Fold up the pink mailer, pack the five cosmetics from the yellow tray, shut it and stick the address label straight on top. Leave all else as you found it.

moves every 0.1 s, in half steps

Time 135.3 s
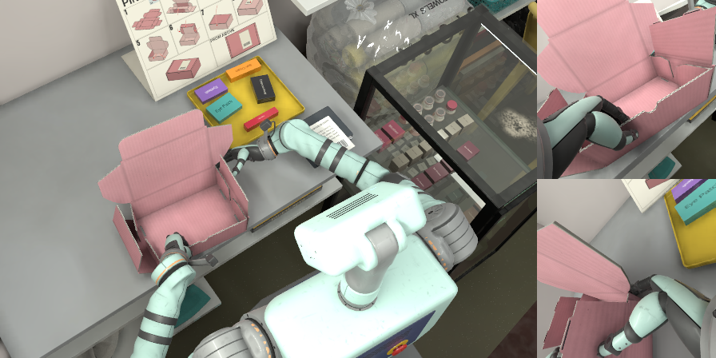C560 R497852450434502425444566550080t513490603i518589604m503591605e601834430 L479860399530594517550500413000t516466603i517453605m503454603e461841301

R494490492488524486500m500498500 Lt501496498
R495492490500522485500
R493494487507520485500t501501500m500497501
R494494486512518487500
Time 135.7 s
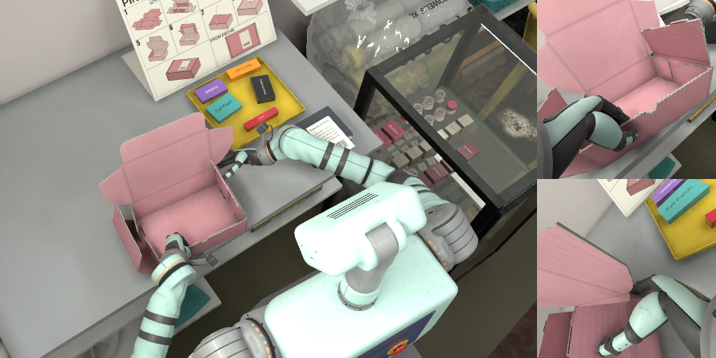C560 R495851448423510437461571559080t513491603i518589604m504590605e606833432 L479860399530594517550500413000t515466603i517453605m503454603e461841301

R495496484518516489500t502502500m500497501
R493498483521514488500t502502500
R495498484521512488500t501503500m499497500
R494500486522510490500t499498500i500499500m499498500 Lt501495499m501501500
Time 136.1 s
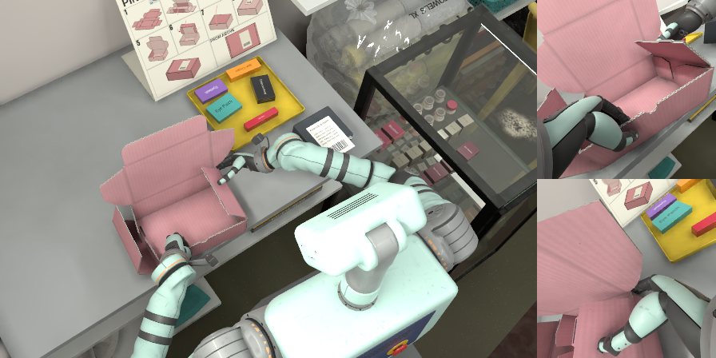C560 R494852446419526447473563573080t515494603i518589604m504590605e607833432 L479860399530594517550500413000t515467603i517454604m503454603e461841301

R494502486523508493500t498499501i500496501
R496502486523506493500t498502502i500495502m500497501
R497502489523504493500t498504501
R499504489522502496500t498506501i500495501m500495500
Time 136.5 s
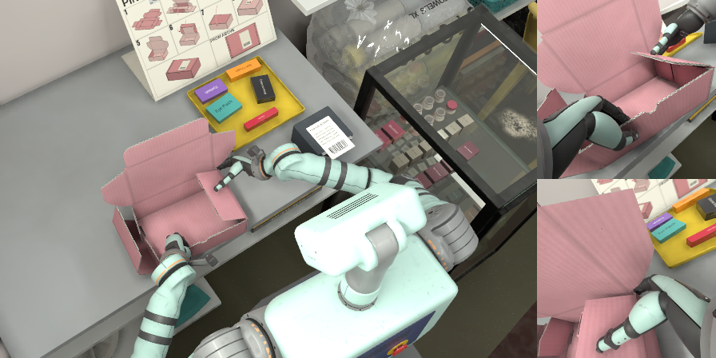C560 R494853445418538456479551583080t516493604i517586605m504588606e606835429 L479860399530594517550500413000t515466603i517454604m504454604e461841301

R499506489521500498500t497505501i500494501m500494500 L502500501t500494498
R499506489520498498500t496503501
R500506492520498498500t496501500i500498500
R502506492519496500500t496499500
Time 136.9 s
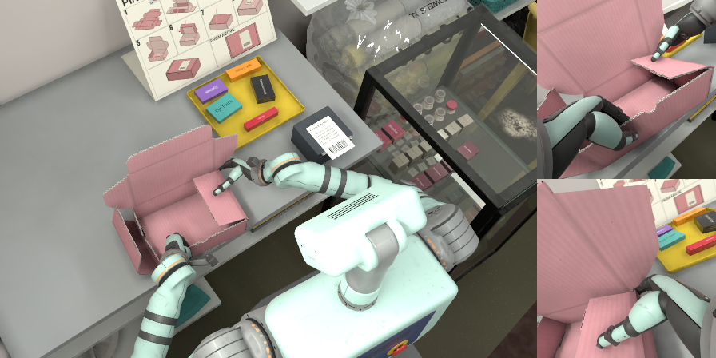C560 R494854443419544461479539589074t517497605i517582606m504585605e606838427 L479860399530594517550500413000t514466603i517454604m504454604e461841301

R502506492519492500500i501500500m500498500
R504504495517490499500t496498499i501500500
R504504495516492501500t496498499i501500500m499499500
R504506495516492501500
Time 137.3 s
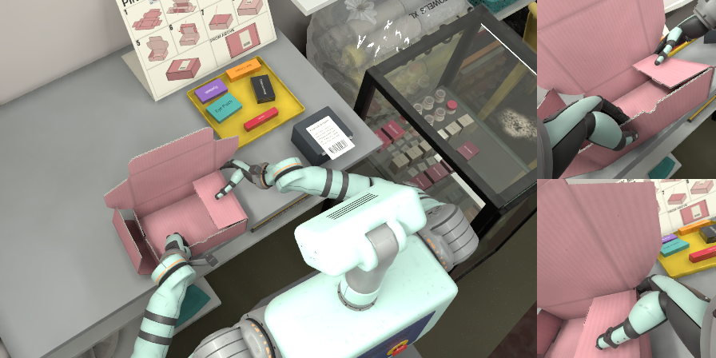C560 R494855443420547462473528592076t517495605i517583605m504584605e608838426 L479860399530594517550500413000t514466603i517454604m504454604e461841301

R504506495516490501500
R503506497515492500500
R503506497511494499500i500499500
R501504496506496500500
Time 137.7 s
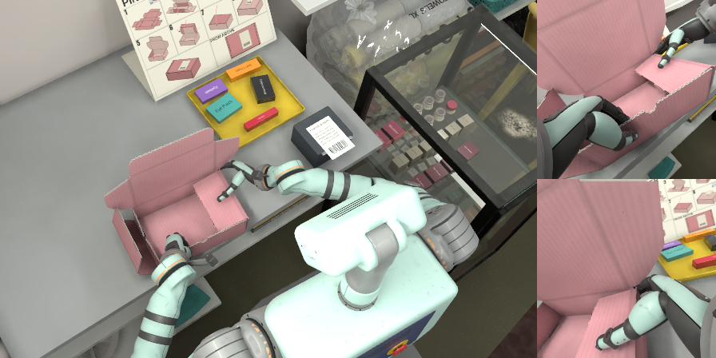C560 R495856443421549463469521593077t517494605i517584605m503584605e610838426 L479860399530594517550500413000t514466603i517454604m504454604e461841301

R501502496504498499500
hold
Rt495498500
hold
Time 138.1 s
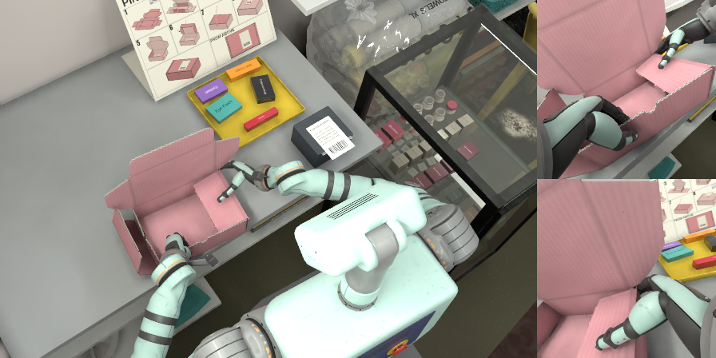C560 R495856442421549463469520593077t517494605i517584605m503584605e610838426 L479860399530594517550500413000t514466603i517454604m504454604e461841301

R501500498503498499500
R501502498505496497500 Lt501494498
R500502500505496497500i501499501
R500502500505494497500 Lt501496499i500501500
